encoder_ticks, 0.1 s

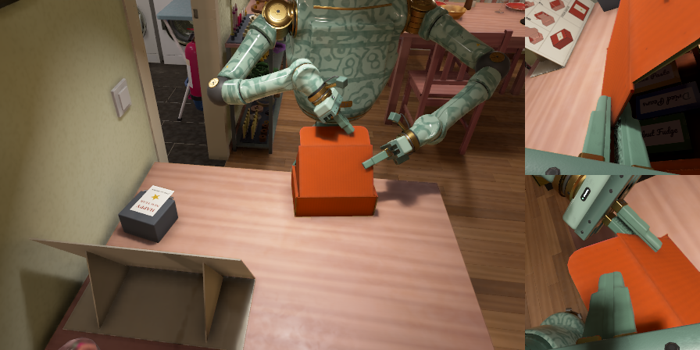R joints 50 43 -49 128 86 -80 25, 430 -65 222, 31 64 -70, 91 -42 2, 0. L joints 81 33 -106 92 -16 13 35, 507 -24 147, 21 -90 -39, -76 10 -65, 6. Torso joints 352. Base. Camera 1371 -395 826, -78 6 -63, 8 100 -1
2612,2537,1491,3505,3028,1138,2331,0,2969,2419,838,3093,1862,2200,2449,6,352,0,0,2048

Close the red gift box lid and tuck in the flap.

2553,2533,1477,3498,2966,1178,2294,0,2970,2416,840,3091,1868,2198,2457,1,352,0,0,2048
